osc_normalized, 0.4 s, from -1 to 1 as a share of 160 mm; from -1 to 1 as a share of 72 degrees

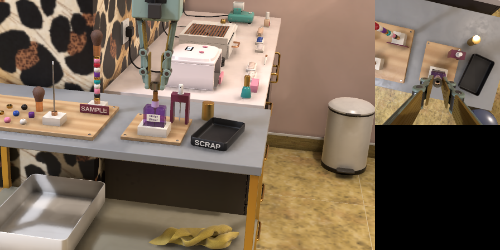R 680 -672 957, 1 -1 -100, -100 -8 0, 25. Camera 340 844 1424, 15 -92 -35, -98 -18 4

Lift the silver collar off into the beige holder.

[0.155, -0.329, -0.157, 0.003, 0.002, -0.222, 1.00]
